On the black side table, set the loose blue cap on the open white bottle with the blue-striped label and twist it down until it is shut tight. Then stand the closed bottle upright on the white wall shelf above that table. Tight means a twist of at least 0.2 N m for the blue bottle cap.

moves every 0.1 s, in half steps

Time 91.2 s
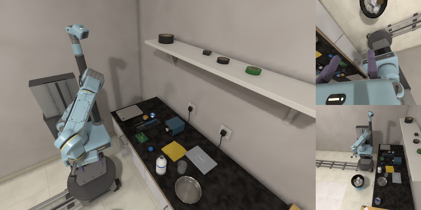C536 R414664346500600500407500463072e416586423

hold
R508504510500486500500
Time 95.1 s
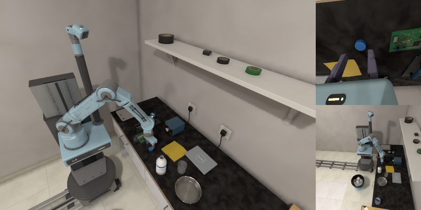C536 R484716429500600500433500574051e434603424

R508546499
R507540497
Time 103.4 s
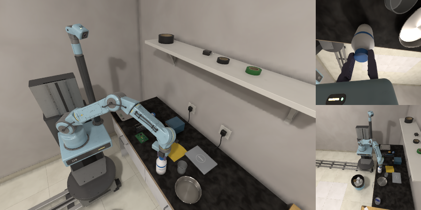C536 R510694381500600500574500433031e443616420

R491522493500602500500
R491522495500590500500
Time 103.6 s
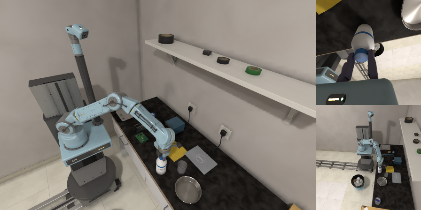C536 R509694381500600499546499411031e444617422

R492522497502570499500
R496522500500546500500
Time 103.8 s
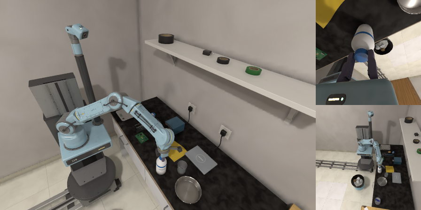C536 R508694380500600500524500403031e445618424

R498522501500524500500
hold
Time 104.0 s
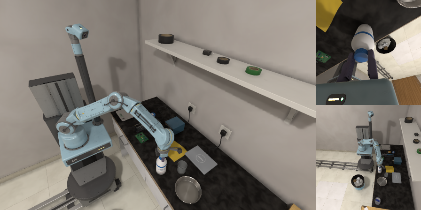C536 R508694380500600500518500402031e445618425

hold
R499524503500514500500
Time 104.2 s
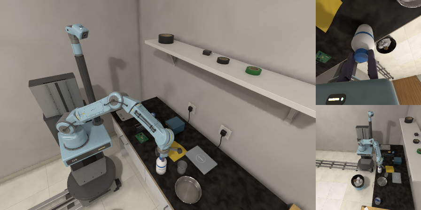C536 R508694380500600500516500401031e445618425

R496528501500532500500
R494530502500552500500
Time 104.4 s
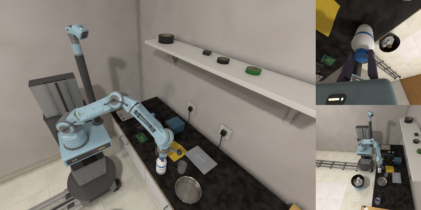C536 R507694380500600500502500400031e445618426

R493532503500566500500
R493534503500568500500
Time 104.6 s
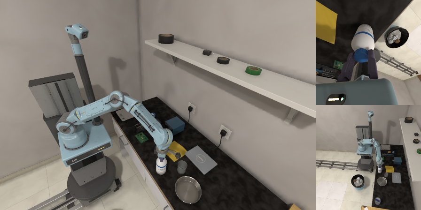C536 R506694380501600500476500403031e446619428

R493534505501560502500
R495532504501548502500
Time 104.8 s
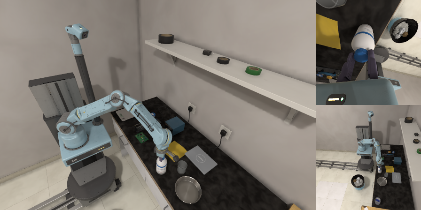C536 R506694380501600500461501408031e446620430

R494532502499536503500
R496532501499524503500
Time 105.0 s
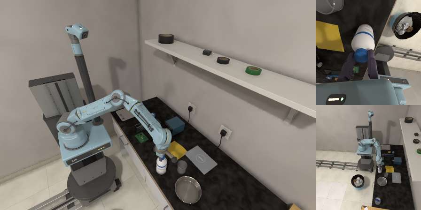C536 R505694381501600500448501415031e446620432

R496532501499514503500
hold
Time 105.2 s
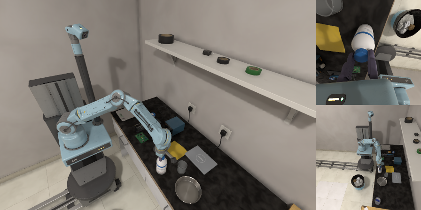C536 R505694381502600500445501417031e446620432

hold
R498516501
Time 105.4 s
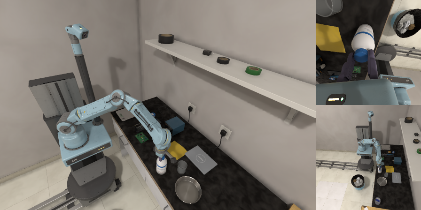C536 R505694381501600500445501417031e446620432

R498504501500502504516
R498500501
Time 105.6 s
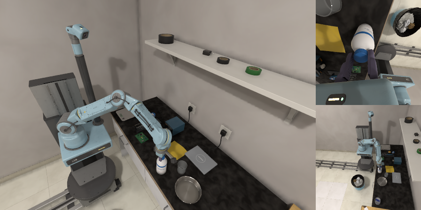C536 R505694381500600500444500417039e446621432

hold
hold
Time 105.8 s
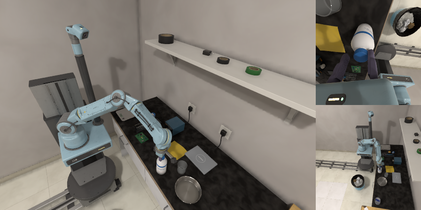C536 R505694381500600500444500417047e446621432

R500500500497500499525
R499496496488500498500
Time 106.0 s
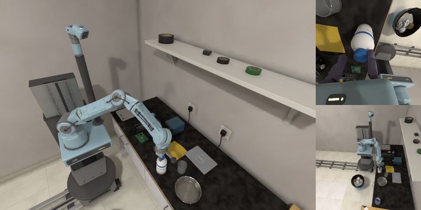C536 R505694381500600499444500417054e446620433

R497492493478498498500
R496490491469496497500
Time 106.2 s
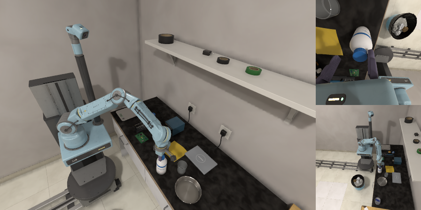C536 R505693380501599488445491417072e446620436

R494490490465496494500
R494488491465496492500
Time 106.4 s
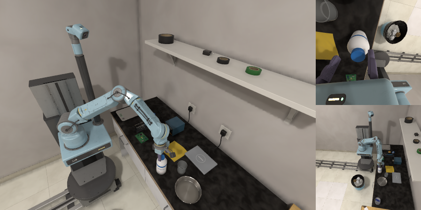C536 R504692378504597475446481418072e445620443

R494488491464496491500
R493488492464498486500
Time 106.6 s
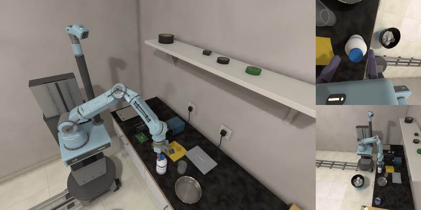C536 R503690378508592463446473420072e444620450

R493488494467498483500
R493490494469496480500e487512565
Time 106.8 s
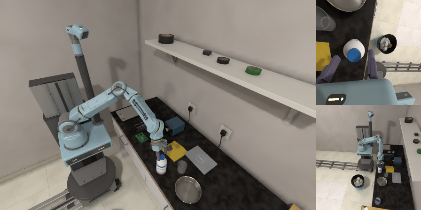C536 R503689377515587452445467423072e442620457

R494494496472496477500e488518563
R495496498474496474500e485512553
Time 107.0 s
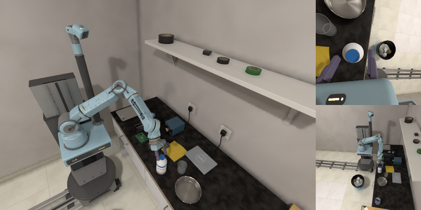C536 R502688377523579444442465426072e441622463

R495500498480494471500
R497502499485492474500
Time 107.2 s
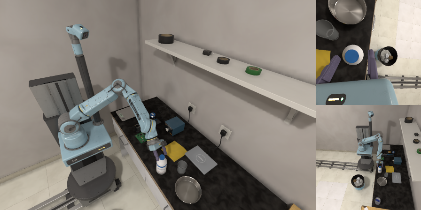C536 R501688376533572439440466427072e439621467

R499506498490490474500
R497510497494492479500
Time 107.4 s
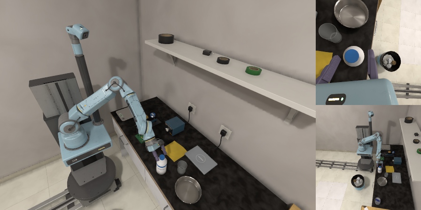C536 R501689376540568439440468426072e436614463

R493512492496494484500e478426406
R500506500497494486500e475432394
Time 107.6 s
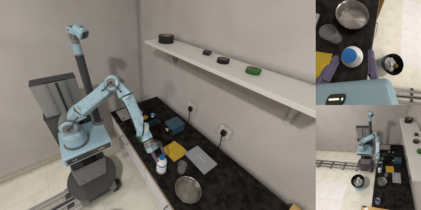C536 R501691376546564438440471425072e434606453

R503498501497494486500
R500498500497492488500
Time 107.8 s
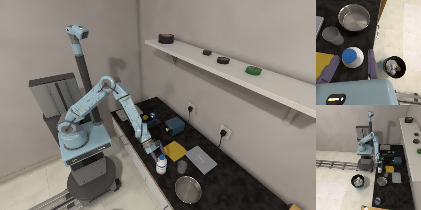C536 R501690376551560439441473424072e431601443

R504502500499490486500
R505508496500486478500
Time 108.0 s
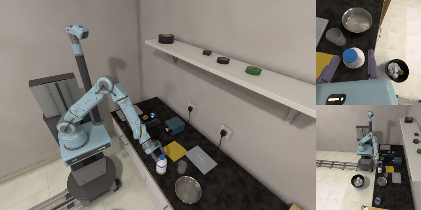C536 R501691376557556441442476422072e430598436

R503514497501482476500e490492394
R505512496502482478500e488498389
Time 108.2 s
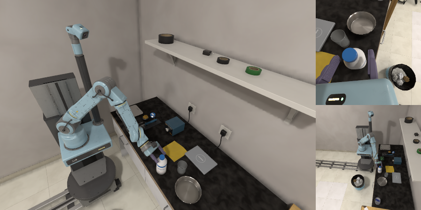C536 R502692376566551445446482418072e429597425

R506512498501482480500e486506389
R504512499502482482500e483514386
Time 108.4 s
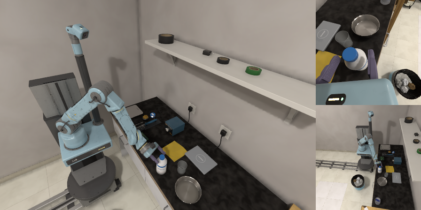C536 R502693376573546450450486414072e428598413

R505512496504482483500e480522379
R507512495503480481500e478532378
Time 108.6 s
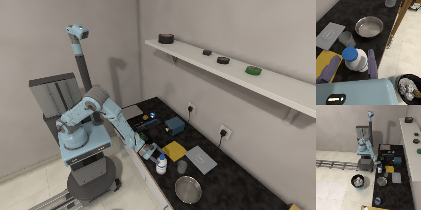C536 R503694376579542456456490411072e425600400

R507514495503478480500e476544380
R509516494503474480500e473554382
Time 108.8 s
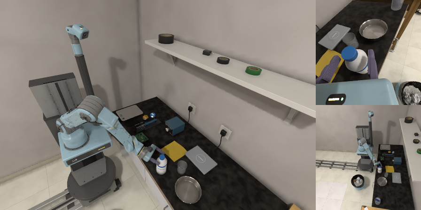C536 R504695376586536463463495407072e423604388

R509514496503472480500e472558391
R507514497502474482500e471558404
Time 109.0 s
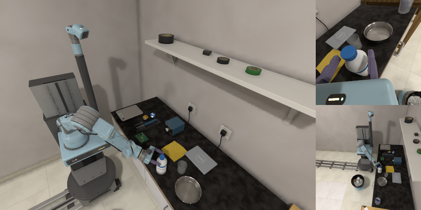C536 R505696375592529473472498404072e420610376

R506512498501480487500e475550426
R504510499502488493500e481536452
